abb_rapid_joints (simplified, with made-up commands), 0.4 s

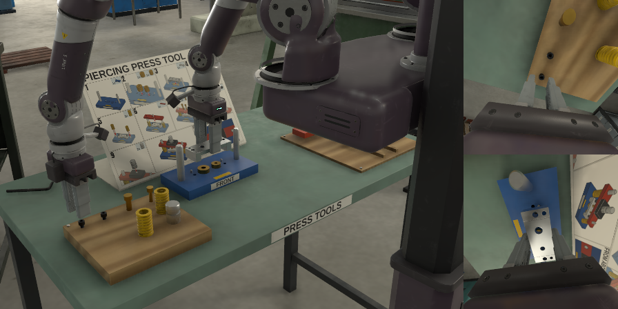R joints -28 65 21 65 0 29 121, 474 32 62, 0 0 -100, 100 -4 0, 44. L joints 29 69 12 78 0 22 65, 447 404 46, -1 0 -100, -100 -8 1, 25. Torso joints 885. Base. Camera -466 813 594, 67 -61 -42, -68 -73 -2
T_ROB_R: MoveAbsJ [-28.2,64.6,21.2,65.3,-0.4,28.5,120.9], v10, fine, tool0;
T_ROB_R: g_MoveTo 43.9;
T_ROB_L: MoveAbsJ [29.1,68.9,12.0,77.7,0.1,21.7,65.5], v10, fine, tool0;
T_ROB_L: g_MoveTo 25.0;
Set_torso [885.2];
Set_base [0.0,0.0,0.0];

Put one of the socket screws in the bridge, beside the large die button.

T_ROB_R: MoveAbsJ [-29.3,67.6,21.6,63.5,-0.4,27.0,122.0], v60, fine, tool0;
T_ROB_R: g_MoveTo 33.4;
Set_base [0.1,0.0,0.0];
